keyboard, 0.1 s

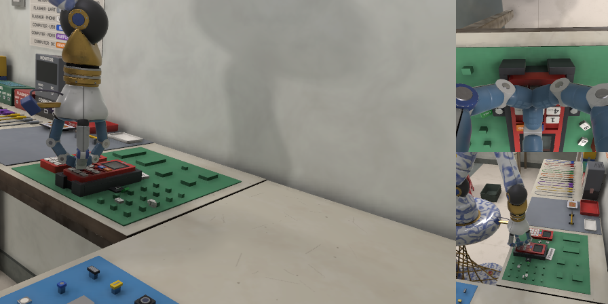R -239 226 646, 1 100 -1, -42 1 91, 0, tips 0 -6 133, 6 3 132, -5 4 133. Base. Camera 1122, 3 24 97, 99 -13 0

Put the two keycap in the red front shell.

> d11 s5 z15 thumb 0 -4 1 index 4 2 2 middle -4 2 1
